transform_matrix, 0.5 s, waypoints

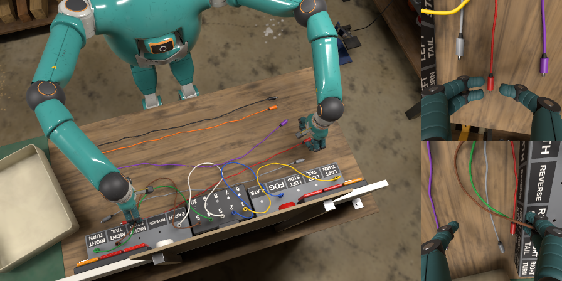R 639 -232 60, -1 -1 -100, 100 -4 -1, 114, tips 0 -67 146, 12 65 147, -12 64 147. L 597 406 32, 0 0 -100, -99 -14 0, 22, tips 0 20 130, 12 -19 131, -12 -19 131. Base. Camera 884 -59 1110, -33 12 -94, 30 95 1
right matrix: 0.037 0.999 -0.015 0.639 0.999 -0.037 -0.010 -0.232 -0.011 -0.014 -1.000 0.060; gripper: 0.114; thumb: 0.000 -0.067 0.146; index: 0.012 0.065 0.147; middle: -0.012 0.064 0.147
left matrix: 0.139 -0.990 0.004 0.597 -0.990 -0.139 -0.004 0.406 0.005 -0.003 -1.000 0.032; gripper: 0.022; thumb: 0.000 0.020 0.130; index: 0.012 -0.019 0.131; middle: -0.012 -0.019 0.131
base: 0.000 0.000 0.000

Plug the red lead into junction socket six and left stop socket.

right matrix: 0.006 1.000 -0.026 0.635 1.000 -0.006 -0.008 -0.234 -0.008 -0.026 -1.000 0.061; gripper: 0.121; thumb: 0.000 -0.069 0.146; index: 0.012 0.068 0.147; middle: -0.012 0.072 0.146
left matrix: 0.139 -0.990 0.002 0.600 -0.990 -0.139 -0.004 0.406 0.004 -0.002 -1.000 0.033
